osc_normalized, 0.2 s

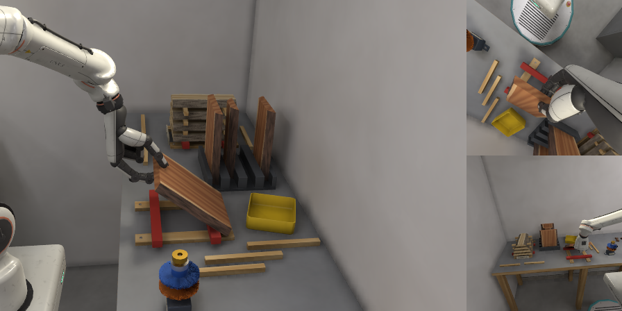R 419 312 179, 87 -2 -49, -49 1 -87, 17, tips 22 60 173, 33 98 178, 9 98 177, -14 61 80, -31 60 72. Base. Camera 355 -755 741, 21 87 -44, 98 -20 8

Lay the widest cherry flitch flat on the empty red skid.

[-0.105, 0.000, -0.140, -0.003, -0.093, 0.008, 0.98, 0.000, 0.000, 0.000, 0.000, 0.000, 0.000, 0.000, 0.000, 0.000, 0.000, 0.000, 0.000, 0.000, 0.000, 0.000, 0.000, 0.000, 0.000]
